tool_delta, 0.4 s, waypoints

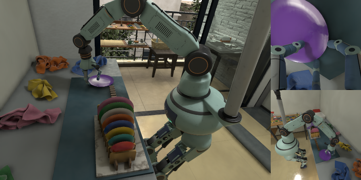R -225 515 900, 13 99 6, -93 15 -34, 61, tips 0 -38 146, 33 20 147, -33 20 147. Base. Camera 548, 5 53 85, 100 -9 0

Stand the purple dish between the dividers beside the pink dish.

R501430511501500500498t500500500i500498500m500497500 B500500500
